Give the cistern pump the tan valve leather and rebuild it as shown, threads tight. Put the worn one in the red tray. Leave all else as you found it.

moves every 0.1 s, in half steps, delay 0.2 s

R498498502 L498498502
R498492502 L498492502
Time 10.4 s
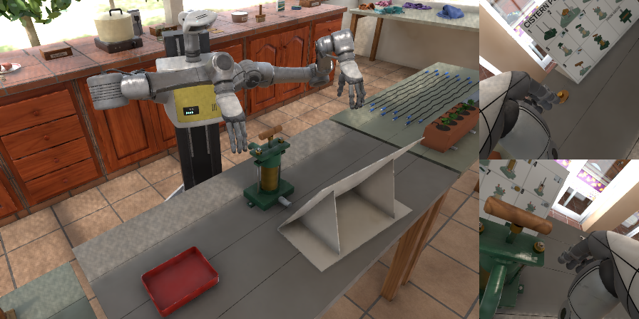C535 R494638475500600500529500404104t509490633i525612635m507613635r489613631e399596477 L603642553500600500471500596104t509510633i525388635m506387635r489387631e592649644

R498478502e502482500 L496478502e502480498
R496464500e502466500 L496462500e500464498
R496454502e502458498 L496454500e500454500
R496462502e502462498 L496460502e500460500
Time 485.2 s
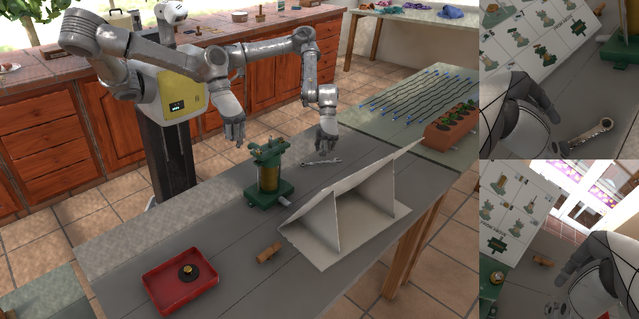C535 R493628455499600500547500412012t515531634i516571635m507547580r489543571e394554471 L574684518482598494484503599013t516471622i518431623m507453579r489457571e568603628

R475500490500460498500 Lt499504501m500500502
R475500490502460500500 L496498500m500500501
R475500490502462500500
R477500490502462500500
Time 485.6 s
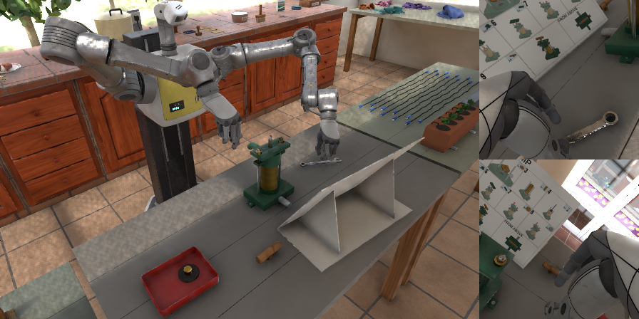C535 R489628453500600499570500428012t515531634i516571635m507547580r489543571e382558467 L576687518482598493481503598012t516469623i518429624m507453580r489457571e569605628

R477500490500460500500
R475500490500460498500
R475500490500460498500e471516494
R475500490502460500500
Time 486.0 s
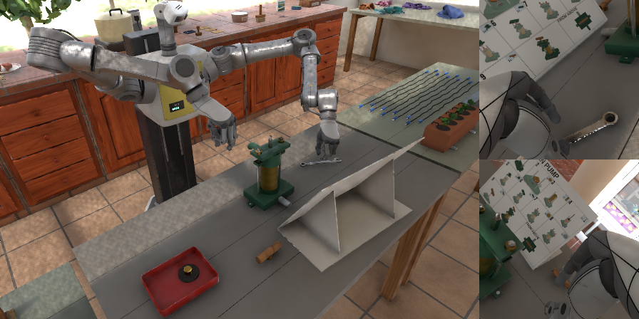C535 R484628451500600500587500451012t515531634i516571635m507547580r489543571e373562465 L575687518482598493481503598013t516470622i518429624m507453580r489457571e569605628

R477498492500460500500
R477500492500460500500
R477500490500460500500
R477500492502460500500
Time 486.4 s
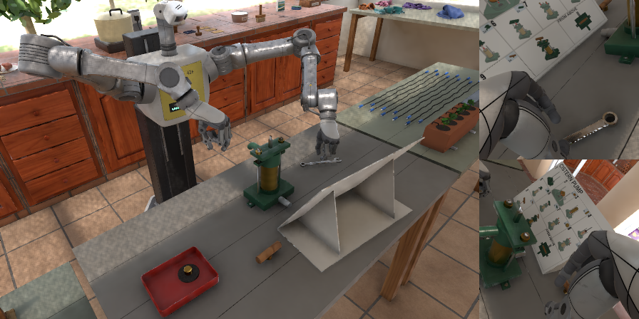C535 R480629449500600500597500478012t515531634i516571635m507547580r489543571e367566464 L575687518482598493481503598013t516470622i518429624m507453580r489457571e569605628

R477500492500462500500
R477500492500462500500
R483498493500472502500
hold
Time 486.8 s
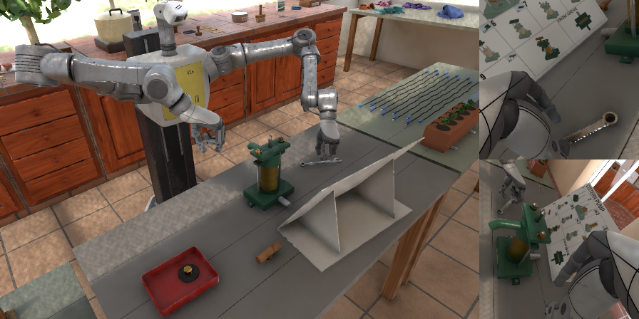C535 R475629447501600500600499506012t515531634i516571635m507547580r489543571e364571462 L575687518482598493481503598013t516470622i518429624m507453580r489457571e569605628

hold
R498498502500500500500
hold
hold
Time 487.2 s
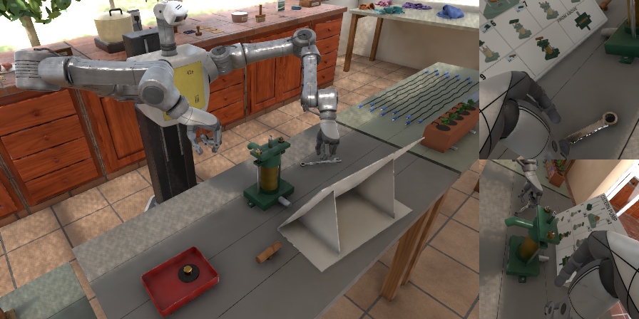C535 R473629446500600500598500518012t515531634i516571635m507547580r489543571e364573460 L575687518482598493481503598013t516470622i518429624m507453580r489457571e569605628

Rt499495502i500507502m500500506
Rt497482503i501517503m499503523
Rt495469501i504531501m498526546
Rt495467498i507533498m499558547
Rt496476496i506522497m501556529
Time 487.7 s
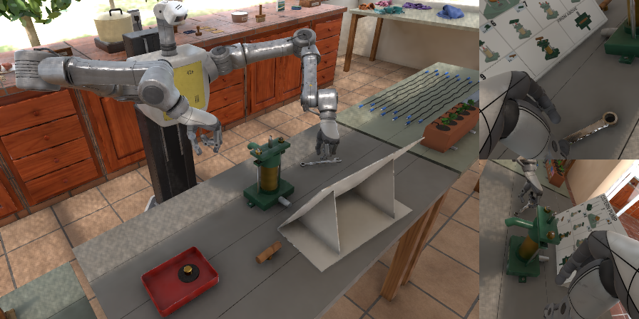C535 R473629446500600500598500518022t514524636i516579637m507546588r489543571e364573460 L575687518482598493481503598013t516470622i518429624m507453580r489457571e569605628

Ri506511497m502537509
Rm501517500
Ri502504499
Rm500505500
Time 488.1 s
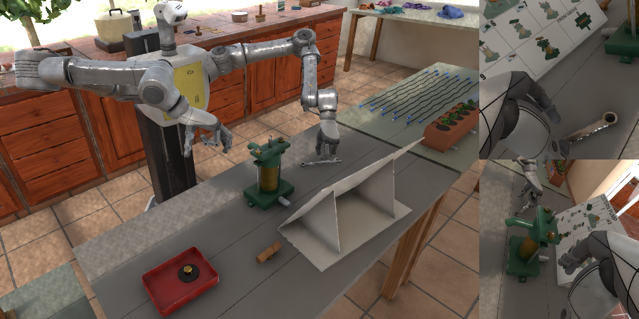C535 R473629446500600500598500518099t509491633i523609636m506604635r489543571e364573460 L575687518482598493481503598013t516470622i518429624m507453580r489457571e569605628

Rt501505501i500502499m500497500 L498502500
Rt501509501i500496500m500492500 L500520500500498500500
Rt502511501i500492500m500489500 L504536500500496500500
R498500502t502511500i500491500m500489500 L504538502
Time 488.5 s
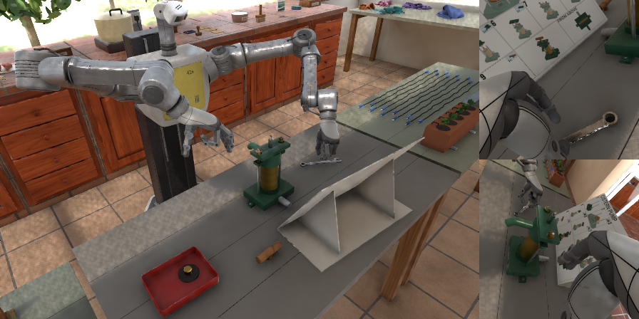C535 R473629446500600500598500518104t509491633i525611635m506612635r489543571e364573460 L575687518482598493481503598013t516470622i518429624m507453580r489457571e569606628

Rt502510500i500490500m500489500 L502526502
Rt502510500i500490500m500489500 L498514502
Rt502511500i500489500m500489500
Rt502511500i500489500m500489500
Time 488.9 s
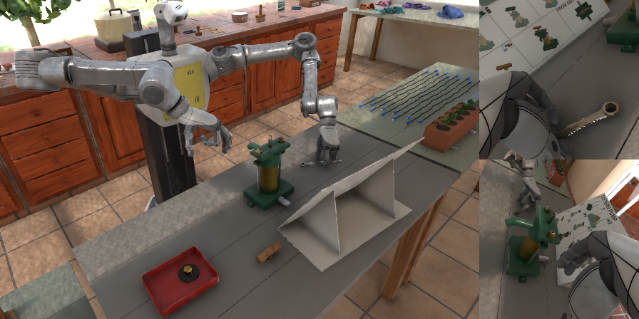C535 R473629446500600500598500518078t511505634i525600635m506598635r489543571e364574460 L576694518482598493480503598013t516470622i518429624m507453580r489457571e569610626

Rt502510500i500489500m500489500
Rt501509500i500489500m500489500
Rt501509500i500489500m500490500
Rt501507500i500495500m500495500
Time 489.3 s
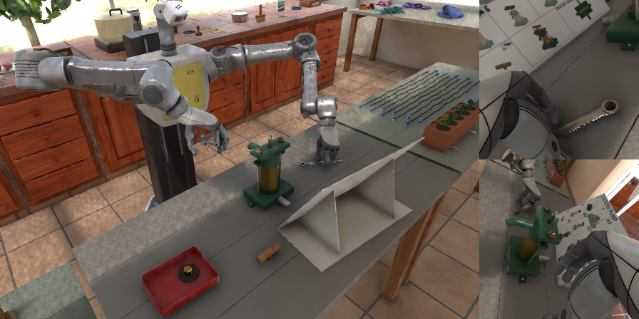C535 R473629446500600500598500518051t513518634i525586635m506584635r489543571e364574460 L576695518482598493480503598013t516470622i518429624m507453580r489457571e570610626

R500498502t500502500i500495500m501497500
Rt500499500i500499500m501500500
Rt500502499i500497499m500497499r500500499 Lt500501501
Rt500501500i500498500m500499500r500501500
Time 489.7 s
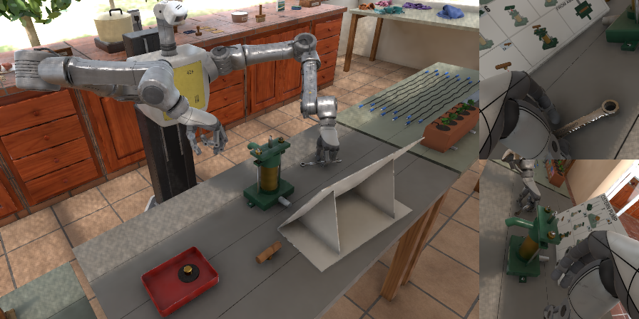C535 R473629446500600500598500518033t515526634i525577636m507575635r489543571e364574460 L576695518482598493480503598013t516470622i518429624m507453580r489457571e570610626

Ri500499500 Li500501500
Rt500506499i500497499m500498499r500500499 Lt500497501i500504500
Rt500500501i501500500m500501500r500499500 Lt500496500i500505500
Rt500502500i500499500m500499500 Lt501495500i501505500
Rt500498501i500501501m500502501r500500501 Lt501495500i501505500
Lt501496500i501505500
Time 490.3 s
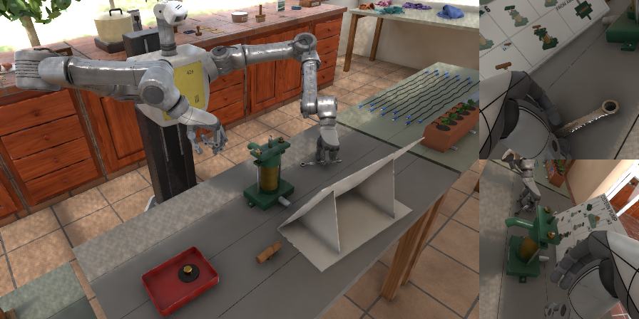C535 R473629446500600500598500518026t515530633i525572635m507572634r489543570e364573460 L576695518482598493480503598010t517469622i518432624m507453580r489457571e570610626

Ri500501500m500501500 Lt501496500i500505500
Lt501496500i500505500
Lt500501500i500502500
Lt500498499i500502498m500500499r500500499
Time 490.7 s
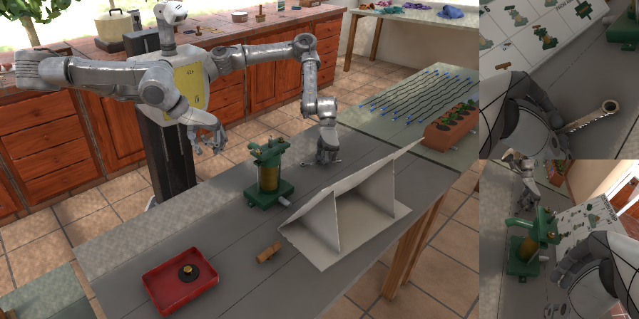C535 R473629446500600500598500518030t515528634i525573635m507574635r489543571e364573460 L576695518482598493480504598002t517464622i519437624m507453580r489457571e570610626

Lt500496498i501504497m500500497r500500497
L498494502t500495499m500500496
L498484502t500496499r500500497
L488468495i500503499m500500497r500500497
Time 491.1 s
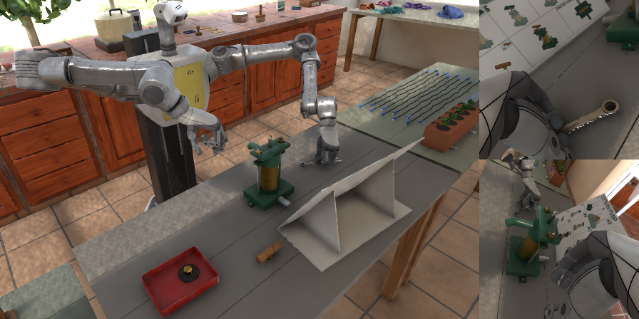C535 R473629446500600500598500518030t515528634i525574635m507574635r489543571e364573460 L576695518482598493480503598001t518463621i519439623m507453578r489457570e570610626

L473450486498502500500m500500497r500500497e497474492
L456430477498506500500i500503499m500500497r500500497
L442418470498508500500t500496499i501504499m500500497r500499497
L431410465498508500500t500495498m500500497
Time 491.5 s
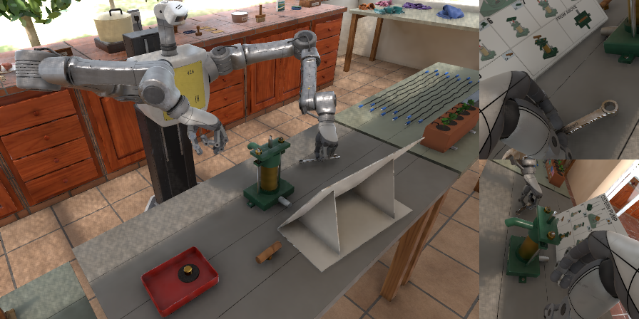C535 R474629446500600500598500518030t515528634i525574635m507574635r489543571e364573460 L573688516482598492481504598000t518462622i519439623m507453574r489457566e569607627

L429410463498508500500t500494498i501505498m500500497r500499498
L431410463498510500500t500494498i500506497m500499497r500499498
L431410463498510500500t500494498i501506497r500499498e492458469
L431410465498508500500t500494498m500499498r500499498
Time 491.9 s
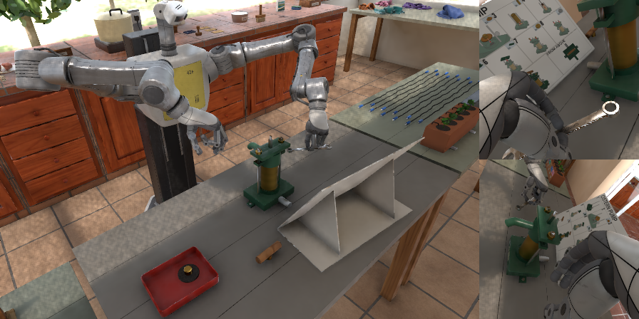C535 R473629446500600500598500518030t515528634i525574635m507574635r489543571e364573460 L559670509482598492486506599000t518462622i519439623m507453570r489455563e568600624

L429408465498508500500
L429410463498510500500
L429414463496510500500
L423422460496510500500e486464453
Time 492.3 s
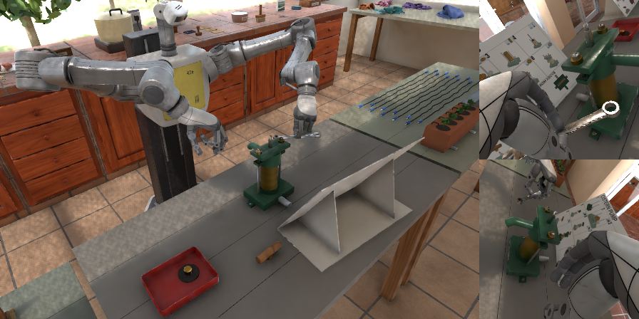C535 R473629446500600500598500518030t515528634i525574635m507574635r489543571e364574460 L545651501482598492492507599000t518462622i520439623m507452568r489454561e566592619

L414434456496510500500e484464443
L408448451498512500500e483472433
Re508496501 L404460449496512500500e482480427
L402468447496512500500e480484423
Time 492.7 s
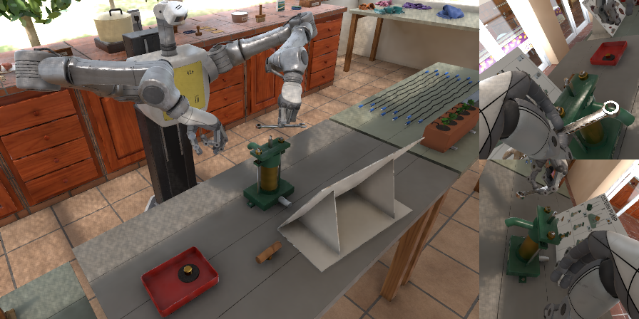C535 R473629446500600500598500518030t515528634i525574635m507574635r489543571e364574460 L529637492481598491500509600000t518462622i520439623m507452568r489454561e563584610

R500498502 L400470450496512500500e476486422
L398478448496512500500e474490420
L398488448494512500500e472498418
L400508448494512502500e471508416
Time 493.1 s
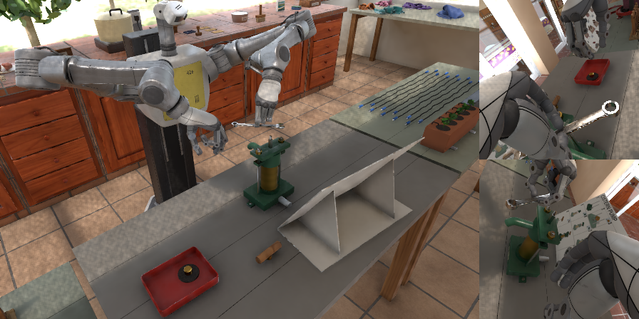C535 R473629446500600500598500518030t515528634i525574635m507574635r489543571e364573461 L508630481480598491509511599000t518462622i520439623m507452568r489454561e558579595

L406528451494512502500e471522416
L423546458496512500500e478534425
L443554466496510500500e485542439
L478544480e497538466
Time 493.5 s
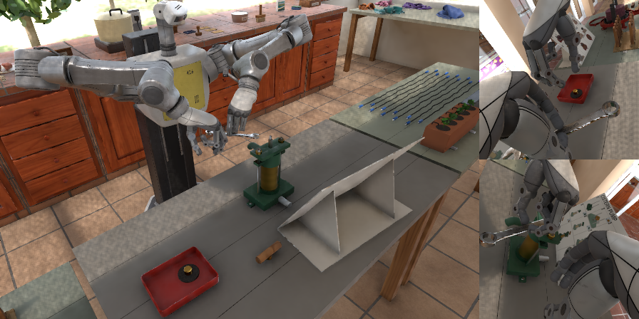C535 R473629446500600500598500518030t515528634i525574635m507574635r489543571e364573461 L488633470479597490517514598000t518462622i520439623m507452568r489454561e552580578

L516528497e510528497
L531510506e513516511
L521502506498500502500e507506508
hold
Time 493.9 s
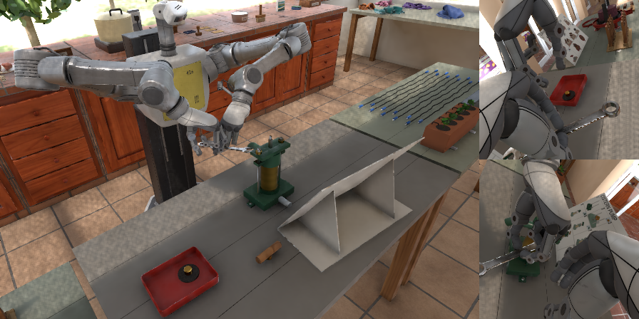C535 R473629446500600500598500518030t515528634i525574635m507574635r489543571e364573461 L485641467478597490520515597000t518462622i520439623m507452568r489454561e550586570

hold
R496498504500498500500
R483500517498484498500 L504494502506496498500
R468500531496470496500 L508492499512492497500
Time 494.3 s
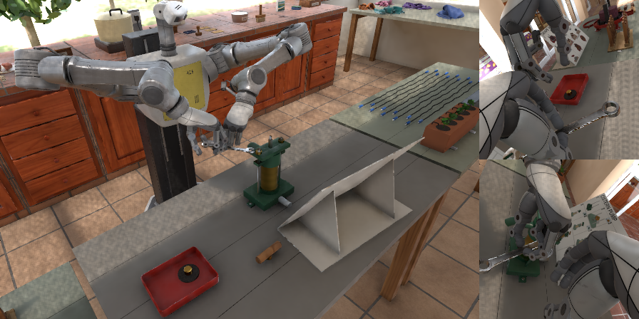C535 R473629446500600500598500518030t515528634i525574635m507574635r489543571e364573461 L486642467478597489520515597000t518462622i520439623m507452568r489454561e551586571

R459502535496462496500 L508492501510494497500
R457502537496460496500 L508496503
R457502537496460496500 L510500503
R461502539496460496500 L508502503500498500500
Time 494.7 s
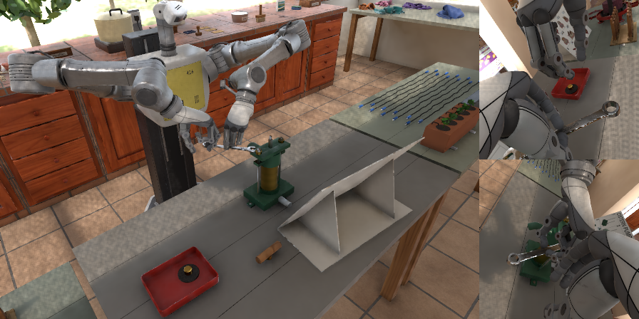C535 R467630451503600497592498538030t515528634i525574635m507574635r489543571e359575461 L488641466479598494517509598000t518462622i520439623m507452568r489454561e549583570

R467502537498460496500e490506501 L504502502500496500500
R475504536498460496500 L502500500
R487504535496460496500 L502498504500502500500
R501506534496460498500 L505498510500508500500
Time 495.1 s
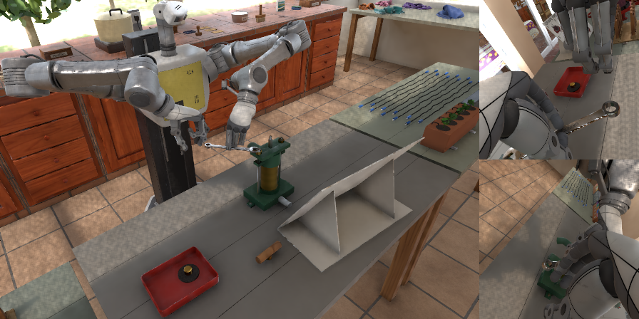C535 R460631458508600495578497562030t515528634i525574635m507574635r489543571e354578461 L489641466479598494515509598000t518462622i520439623m507452568r489454561e550584570

R517506533496460498500 L507498508500504500500
R527506532496460496500 L504498502500498500500
R534508529496460496500
R540508527496460496500e569500483 L498498502
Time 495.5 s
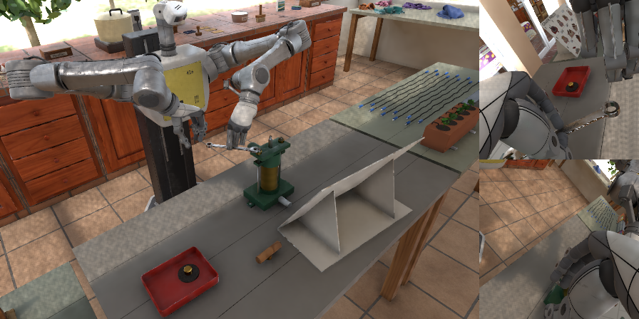C535 R461632464511599495557498582030t515528634i525574635m507574635r489543571e357579460 L490642467479598495518509598000t518462622i520439623m507452568r489454561e550584571

R542510527496462496500
R540510527496466496500
R523526518498478498500
R509540507
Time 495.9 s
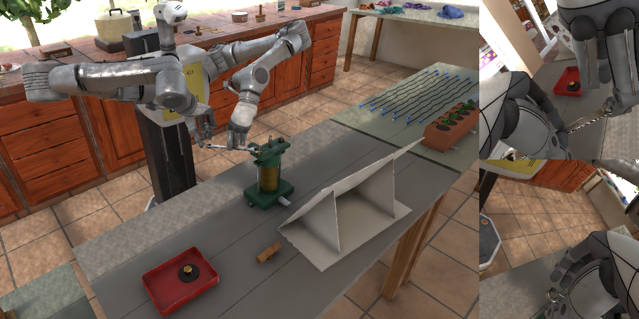C535 R469634469516599495532499595030t515528634i525574635m507574635r489543571e369579456 L490642466480598495517509598000t518462622i520439623m507452568r489454561e550584571

R498546502
R498540502
R498524502e504506498
R500508504
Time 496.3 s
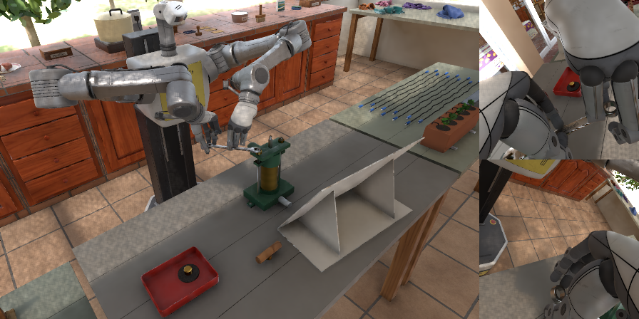C535 R471643470516599496526500597030t515528634i525574635m507574635r489543571e375583454 L490642466480598495517509598000t518462622i520439623m507452568r489454561e550584571

hold
hold
hold
hold
L500498504
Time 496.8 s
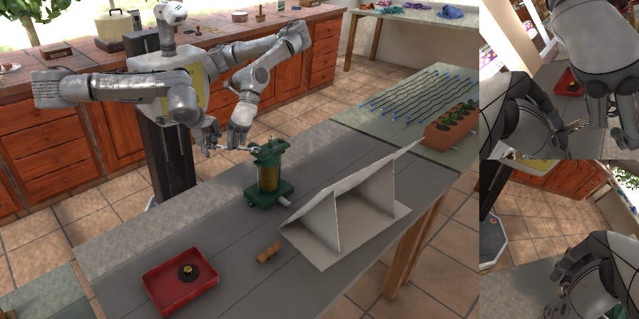C535 R471645470516599496526500597030t515528634i525574635m507574635r489543571e375583454 L490642466479598495517509598000t518462622i520439623m507452568r489454561e550584571

hold
L502498504
hold
L500498504
hold
Rt500502500
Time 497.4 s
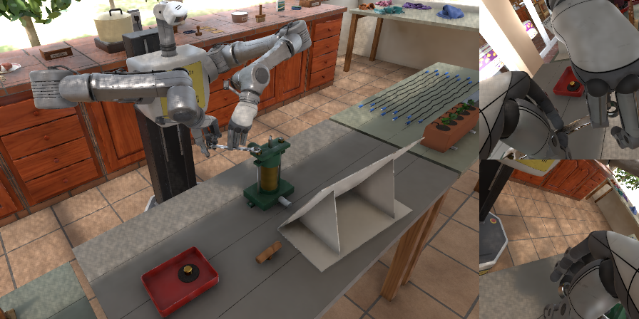C535 R471645470516599496526500597030t515528634i525574635m507574635r489543571e375583454 L490642467479598495517509598000t518462622i520439623m507452568r489454561e550584571

Rt501505500i500497500m500496500
Rt501508500i500493500m500493500
Rt502510500i500490500m500490500
Rt501505500i500490500m500495500
Rt501504500i500495500m500495500
Ri500500499m500499500
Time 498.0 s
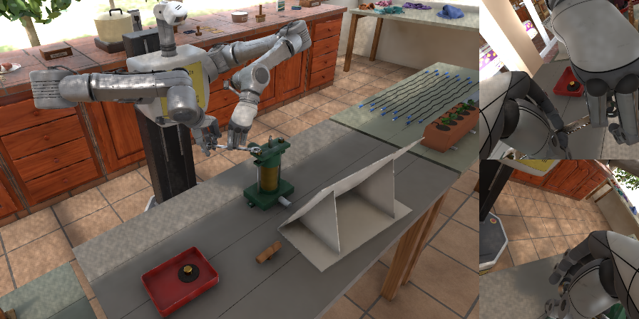C535 R471645470516599496526500597016t516535635i526567635m507567635r489543571e375583454 L490642467479598495517509598000t518462622i520439623m507452568r489454561e550584571

Rt501506498i500499499m500497499r500500499
Rt500501500i500499500m500498500r499500500
Rt500503499i500500501r500500499
Rt500506498i499498499m500497499r500500498
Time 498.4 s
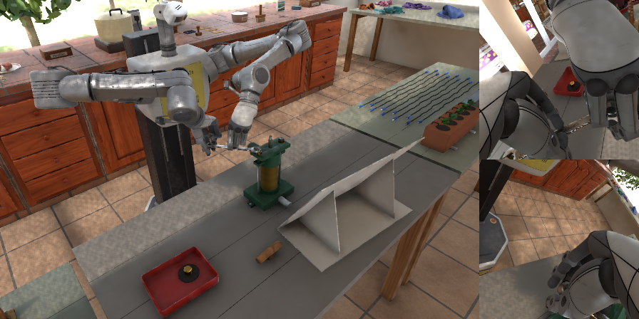C535 R471645470516599496526500597005t517541634i526562635m507563635r489543571e375583454 L490642467479598495517509598000t518462622i520439623m507452568r489454561e550584571

Rt501513496i499495498m499494497r500500497
Rt501511497m499495498r500500497
Rt500509497r500500497 Lt500494498i500505498r500499500
Rt499492502i501502501m501505502r500500499 Lt500497499i500502499
Rt499492502m501504502r500500504 Lt500499500i500499500r500501500
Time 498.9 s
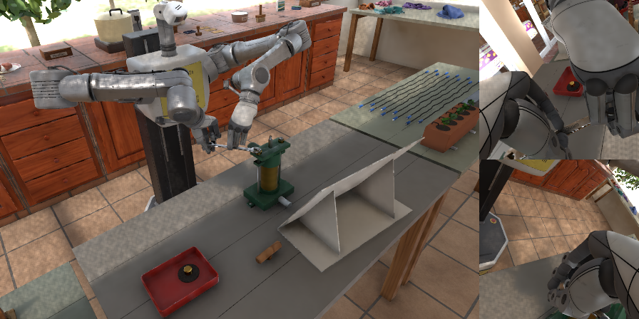C535 R471645470516599496526500597000t518547632i525559634m506557633r489543568e375583454 L490642467479598495517509598001t518462622i520440623m507452568r489454561e550584571

Lt500501500r500501500
Ri500501501 Li500499500
Lt500502500i500498500
Lt500502500i500496500m500500501r500500501
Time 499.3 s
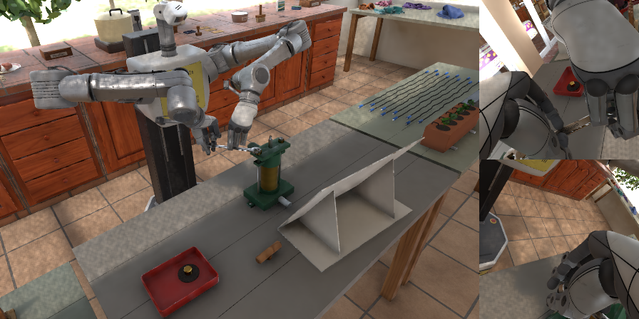C535 R471645470516599496526500597005t517540634i526561635m507561635r489543570e375583454 L490642467479598495517509598001t518463622i519439623m507452568r489455561e550584571

Lt499504500i499493500m500501506r500501505
Lm500502508r500502507
Lm500501508r500502507
Lm500500506r500501505
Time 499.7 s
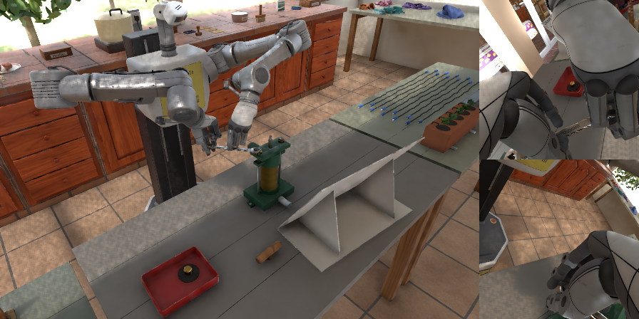C535 R471645470516599496526500597006t517540634i526561635m507561635r489543571e375583454 L490642467479598495517509598006t517465622i519435623m507452570r489455562e550584571

Lr500500504
Lm500500503
L498498502502500500500
hold
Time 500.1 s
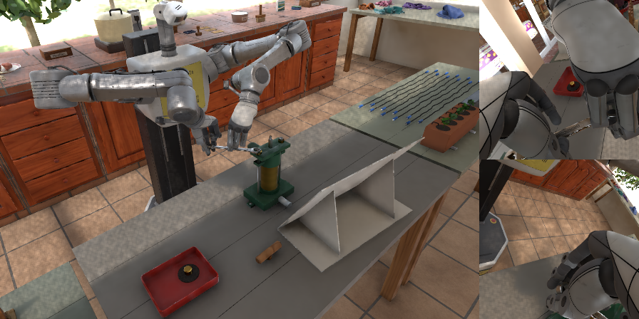C535 R471645470516599496526500597006t517540634i526561635m507561635r489543571e375583454 L490642467479598495517509598009t517467622i518431623m507453579r489457570e550584571

R502498498 L498496502504502498500
R503498490 L498494502504502498500
R506498498 L500492502504502498500
R507498515 L504492502504502500500
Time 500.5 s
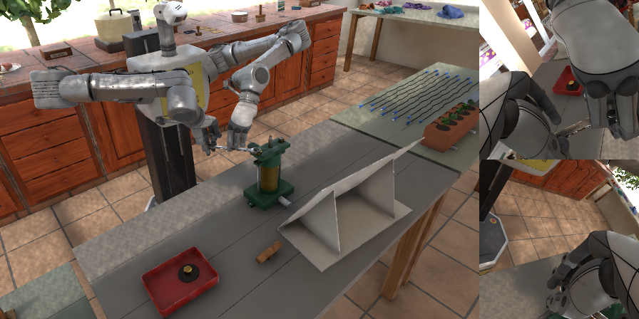C535 R471645470516599496526500597006t517540634i526561635m507561635r489543571e375583454 L490642467480598496517507598009t517468622i518431624m507453580r489457571e549583570

R509496515 L508492503504500500500
R506496498 L508494505
R507498491 L508498503
R508500497 L508500501
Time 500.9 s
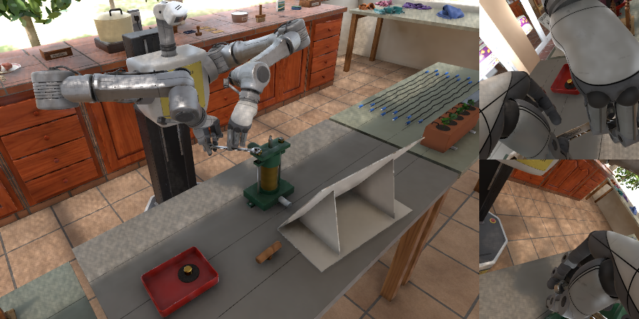C535 R473645471516599496526500597006t517539634i526562636m507561635r489543571e376583453 L491640467481598500519504598009t517468622i518431624m507453580r489457571e548582570

R510498505
R510496505i500499500 L504498504
hold
R498498502t500501500 L500498504
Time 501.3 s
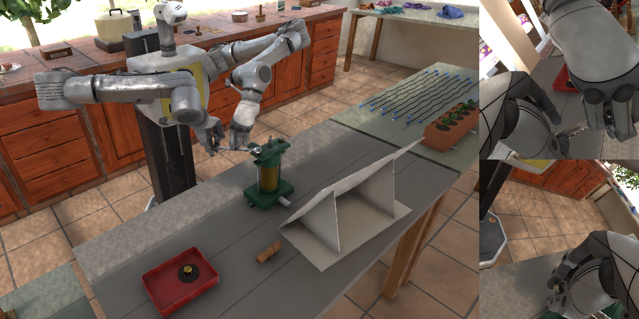C535 R474645469516599496526500597006t517539634i526562636m507561635r489543571e378584453 L492640466481598500518504598009t517468622i518431624m507453580r489457571e549582570

hold
R496498502
R498498504
hold
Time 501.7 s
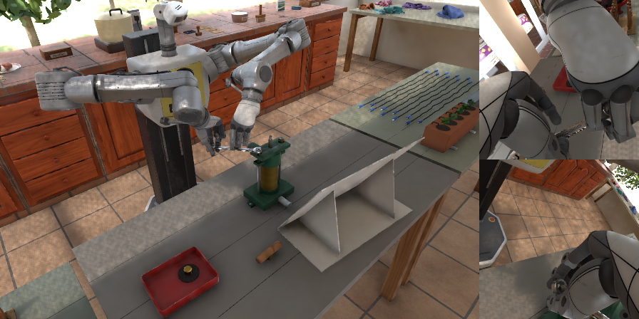C535 R475645469516599496526500597006t517539634i526561636m507561635r489543571e378584453 L493640467481598500518504598009t517468622i518431624m507453580r489457571e549582570

hold
Ri499499499
hold
R500498504
Rt500502500
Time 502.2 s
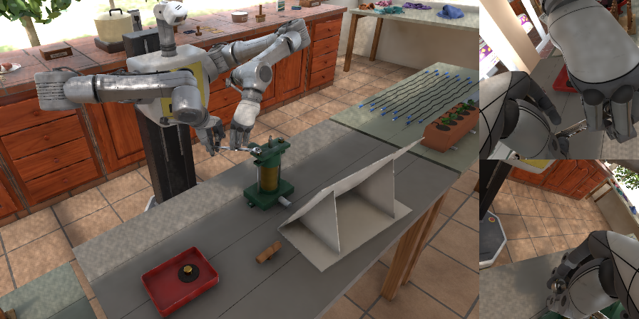C535 R475645469516599496526500597006t517539635i526561636m507561635r489543571e378584453 L493640467481598500518504598009t517468622i518431624m507453580r489457571e549582570

Ri500499500
hold
Ri501499500
R500496506
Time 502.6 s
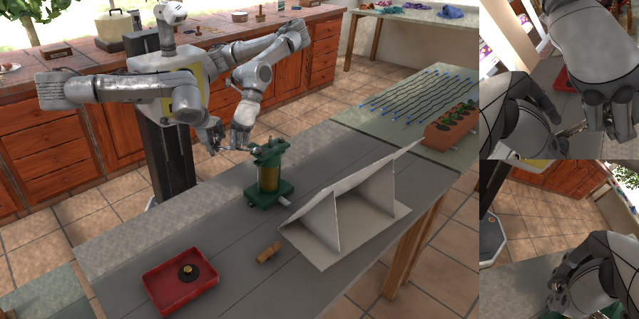C535 R475645470516599496526500597005t517540635i525561635m507561635r489543571e378584453 L493640467481598500518504598009t517468622i518431624m507453580r489457571e549582570

R501496512500502500500t500501499 L500498504500502500500
R502498520500506500500 L501498508500506500500
R504498526500514500500 L501498512500514500500
R506498530500518500500 L503498514500518500500e506510502
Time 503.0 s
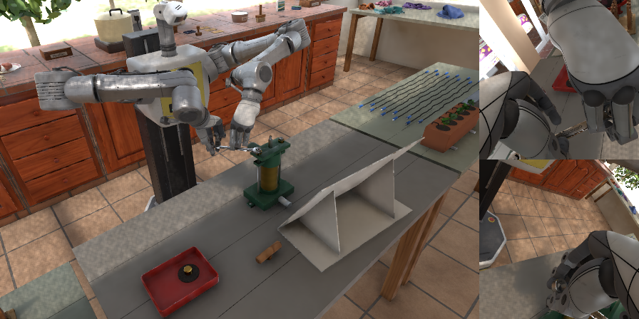C535 R475645470516599496526500596005t517540635i526561635m507561635r489543571e378584453 L493640467481598500519504598009t517468622i518431624m507453580r489457571e549583570

R508498531500520498500 L503498516500520500500
R506498528500518498500i499500500e498484506 L503498516498518500500
R503498518 L501498510500512500500
R503496510500504500500
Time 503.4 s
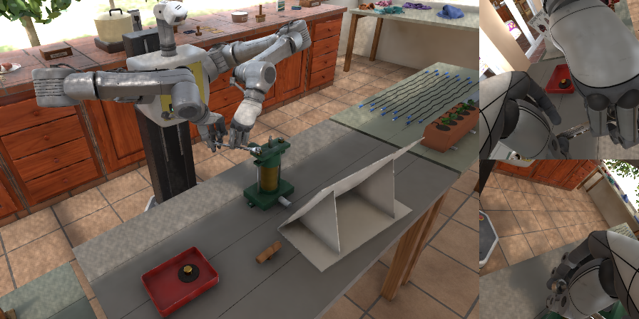C535 R476645475516599494537500593005t517539634i526561635m507561635r489543571e376582454 L493640469481598502530503595009t517468622i518431624m507453580r489457571e550584571

R500498504
hold
R501498508500504500500 L500498506498504500500
R508498521498516500500 L503498514498516500500
